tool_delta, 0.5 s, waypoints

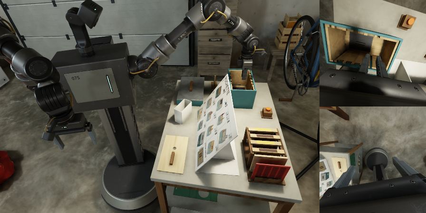R -349 535 473, 0 100 0, -100 0 -9, 110. L 415 671 1010, 1 100 0, -21 0 -98, 20. Base. Camera 846, -7 64 77, 99 10 0

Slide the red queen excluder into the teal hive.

R500500500500500500500 L524704500500511499500 B500500500
